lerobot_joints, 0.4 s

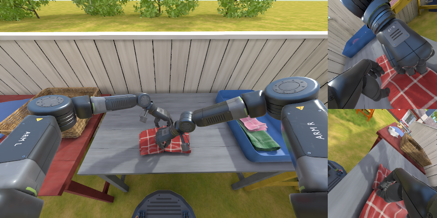R joints 98 25 -126 107 97 -21 -18, 367 4 823, 0 -1 -100, 0 100 -1, 0, tips 15 37 125, 22 50 126, 5 50 125, -12 48 122, -28 49 109. L joints 86 25 -103 81 114 -45 -47, 482 4 844, -1 1 -100, 0 100 1, 42, tips 15 -18 124, 21 -76 125, 4 -76 125, -12 -76 121, -28 -78 109. Torso joints 291. Base. Head 0 43. Camera 96 0 1384, 70 0 -71, 0 -100 0
{"right_j1.pos": 97.8, "right_j2.pos": 24.8, "right_j3.pos": -125.6, "right_j4.pos": 107.1, "right_j5.pos": 97.1, "right_j6.pos": -20.9, "right_j7.pos": -17.9, "right_grip.pos": 0, "right_thumb_x.pos": 14.9, "right_thumb_y.pos": 36.9, "right_thumb_z.pos": 125.2, "right_index_x.pos": 22.1, "right_index_y.pos": 50.5, "right_index_z.pos": 125.7, "right_middle_x.pos": 5.1, "right_middle_y.pos": 49.9, "right_middle_z.pos": 125.1, "right_ring_x.pos": -12.5, "right_ring_y.pos": 47.6, "right_ring_z.pos": 122.2, "right_little_x.pos": -27.6, "right_little_y.pos": 49.3, "right_little_z.pos": 109.2, "left_j1.pos": 85.6, "left_j2.pos": 24.5, "left_j3.pos": -103.2, "left_j4.pos": 81.0, "left_j5.pos": 113.5, "left_j6.pos": -44.5, "left_j7.pos": -47.0, "left_grip.pos": 44, "left_thumb_x.pos": 15.2, "left_thumb_y.pos": -18.4, "left_thumb_z.pos": 124.1, "left_index_x.pos": 20.6, "left_index_y.pos": -75.8, "left_index_z.pos": 125.5, "left_middle_x.pos": 3.9, "left_middle_y.pos": -75.6, "left_middle_z.pos": 125.2, "left_ring_x.pos": -12.4, "left_ring_y.pos": -75.6, "left_ring_z.pos": 121.3, "left_little_x.pos": -27.7, "left_little_y.pos": -77.8, "left_little_z.pos": 109.1, "t1.pos": 291.1, "forward.pos": 0.0, "left.pos": 0.0, "turn_left.pos": 0.0, "pan.pos": 0.0, "tilt.pos": 42.9}

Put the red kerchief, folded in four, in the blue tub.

{"right_j1.pos": 97.8, "right_j2.pos": 24.9, "right_j3.pos": -125.5, "right_j4.pos": 107.1, "right_j5.pos": 97.2, "right_j6.pos": -21.1, "right_j7.pos": -18.0, "right_grip.pos": 0, "right_thumb_x.pos": 20.0, "right_thumb_y.pos": 75.9, "right_thumb_z.pos": 105.1, "right_index_x.pos": 19.1, "right_index_y.pos": 30.5, "right_index_z.pos": 116.5, "right_middle_x.pos": 5.0, "right_middle_y.pos": 39.9, "right_middle_z.pos": 119.8, "right_ring_x.pos": -12.2, "right_ring_y.pos": 46.5, "right_ring_z.pos": 121.7, "right_little_x.pos": -27.5, "right_little_y.pos": 49.2, "right_little_z.pos": 109.2, "left_j1.pos": 85.2, "left_j2.pos": 24.5, "left_j3.pos": -103.3, "left_j4.pos": 80.9, "left_j5.pos": 113.4, "left_j6.pos": -44.3, "left_j7.pos": -47.1, "left_grip.pos": 44, "left_thumb_x.pos": 15.3, "left_thumb_y.pos": -18.5, "left_thumb_z.pos": 124.2, "left_index_x.pos": 20.7, "left_index_y.pos": -75.7, "left_index_z.pos": 125.5, "left_middle_x.pos": 3.9, "left_middle_y.pos": -75.6, "left_middle_z.pos": 125.1, "left_ring_x.pos": -12.4, "left_ring_y.pos": -75.6, "left_ring_z.pos": 121.2, "left_little_x.pos": -27.7, "left_little_y.pos": -77.9, "left_little_z.pos": 109.0, "t1.pos": 291.1, "forward.pos": 0.0, "left.pos": -0.1, "turn_left.pos": 0.0, "pan.pos": 0.0, "tilt.pos": 42.9}
